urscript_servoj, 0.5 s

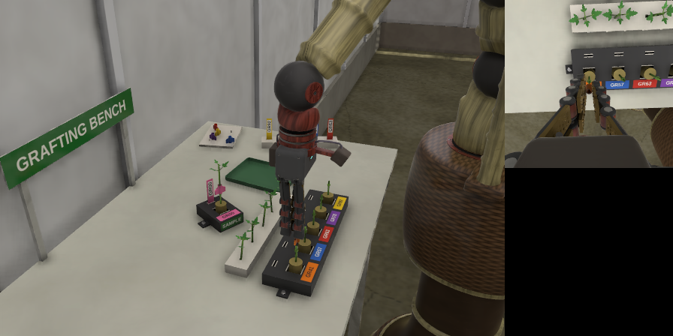R joints -72 20 26 86 0 47 55, 213 580 133, 0 0 -100, 30 -95 0, 9. Torso joints 247. Base. Camera -208 1210 669, 56 -68 -48, -77 -63 -1
servoj([-1.2635, 0.3569, 0.4510, 1.5045, 0.0046, 0.8215, 0.9563])
rq_move(237)
set_torso([0.247])
set_base([0.000, 0.000, 0.0000])

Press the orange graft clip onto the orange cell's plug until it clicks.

servoj([-1.2619, 0.3782, 0.4667, 1.5021, 0.0047, 0.7874, 0.9546])
rq_move(243)
